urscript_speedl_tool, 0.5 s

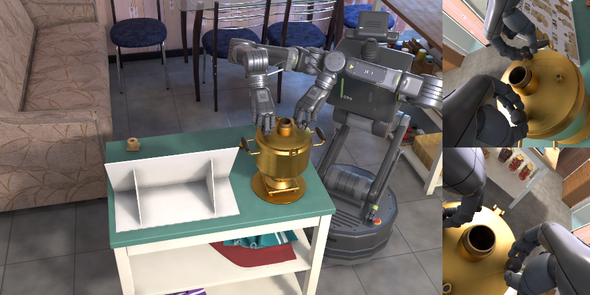R 148 983 1307, -1 100 1, 21 2 -98, 18, tips 15 30 124, 24 63 125, 6 64 124, -10 41 59, -21 40 54. L 282 983 1337, 1 100 0, 74 -1 68, 18, tips 16 -31 124, 24 -64 125, 6 -64 124, -9 -40 60, -21 -39 54. Base. Camera 1975, 0 63 77, 100 0 0

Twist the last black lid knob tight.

speedl(in_tool([0.001, 0.000, 0.000, -0.01, 0.00, 1.78]), a=5) # right
rq_move(246) # right
set_thumb([-0.002, -0.006, 0.004]) # right
set_index([-0.001, 0.003, 0.003]) # right
set_middle([0.000, 0.003, 0.002]) # right
set_ring([0.000, 0.001, -0.003]) # right
set_little([-0.001, 0.002, -0.005]) # right
speedl(in_tool([-0.001, 0.000, 0.001, 0.01, -0.01, 1.78]), a=5) # left
rq_move(246) # left
set_thumb([-0.003, 0.008, 0.003]) # left
set_index([0.000, -0.002, 0.000]) # left
set_middle([0.000, 0.000, 0.000]) # left
set_ring([-0.002, -0.002, -0.005]) # left
set_little([-0.001, -0.002, -0.005]) # left
set_base([0.000, 0.000, 0.000])
